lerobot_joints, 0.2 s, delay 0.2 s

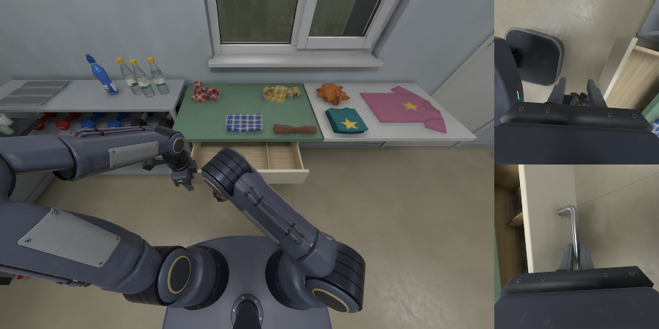R joints -56 83 -20 94 -67 40 28, 466 5 665, 54 -43 -73, -81 -1 -59, 12. L joints -2 10 5 122 -26 54 -57, 352 214 892, 0 0 -100, 99 17 0, 40. Torso joints 435. Base. Head 0 54. Camera 45 1 1439, 58 0 -81, 0 -100 0
{"right_j1.pos": -56.0, "right_j2.pos": 83.1, "right_j3.pos": -20.2, "right_j4.pos": 93.9, "right_j5.pos": -66.9, "right_j6.pos": 39.8, "right_j7.pos": 28.2, "right_grip.pos": 11, "left_j1.pos": -2.3, "left_j2.pos": 9.9, "left_j3.pos": 4.6, "left_j4.pos": 121.6, "left_j5.pos": -25.9, "left_j6.pos": 53.9, "left_j7.pos": -57.0, "left_grip.pos": 36, "t1.pos": 435.1, "forward.pos": 0.0, "left.pos": 0.0, "turn_left.pos": 0.0, "pan.pos": 0.0, "tilt.pos": 54.4}

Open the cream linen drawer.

{"right_j1.pos": -58.0, "right_j2.pos": 82.4, "right_j3.pos": -19.2, "right_j4.pos": 97.1, "right_j5.pos": -66.1, "right_j6.pos": 39.4, "right_j7.pos": 30.5, "right_grip.pos": 5, "left_j1.pos": -2.3, "left_j2.pos": 9.9, "left_j3.pos": 4.7, "left_j4.pos": 121.6, "left_j5.pos": -25.9, "left_j6.pos": 53.9, "left_j7.pos": -57.0, "left_grip.pos": 36, "t1.pos": 435.0, "forward.pos": -0.1, "left.pos": 0.0, "turn_left.pos": 0.0, "pan.pos": 0.0, "tilt.pos": 54.4}
